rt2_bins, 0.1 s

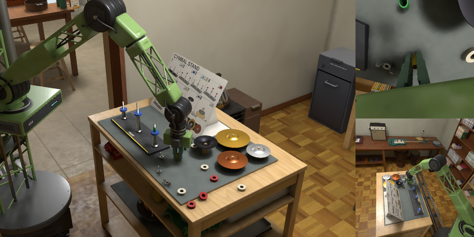R 910 -99 770, 0 0 -100, 100 2 0, 11. Base. Camera 1316 -1473 1805, -25 83 -50, 96 29 0

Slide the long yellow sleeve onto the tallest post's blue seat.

0 127 129 136 128 128 128 238 128 128 128
